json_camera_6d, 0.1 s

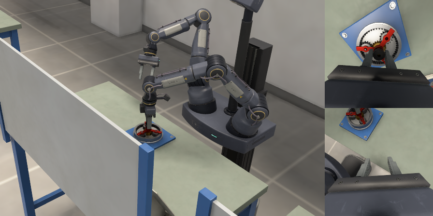R -91 -164 2187, -18 98 -4, -97 -17 16, 48. L -68 80 1984, -5 85 53, 17 53 -83, 31. Base. Camera 1208, 5 -84 -53
{"right": {"position": [-0.091, -0.164, 2.187], "rotation": [-0.153, -0.070, -0.986, -0.972, -0.168, 0.163], "gripper": 0.048}, "left": {"position": [-0.068, 0.080, 1.984], "rotation": [0.984, -0.051, 0.169, 0.170, 0.532, -0.829], "gripper": 0.031}, "base": [0.000, 0.000, 0.000]}

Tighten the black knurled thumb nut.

{"right": {"position": [-0.091, -0.163, 2.187], "rotation": [-0.153, -0.070, -0.986, -0.972, -0.169, 0.163], "gripper": 0.048}, "left": {"position": [-0.069, 0.079, 1.984], "rotation": [0.954, 0.195, -0.226, -0.295, 0.496, -0.817], "gripper": 0.000}, "base": [0.000, 0.000, 0.000]}
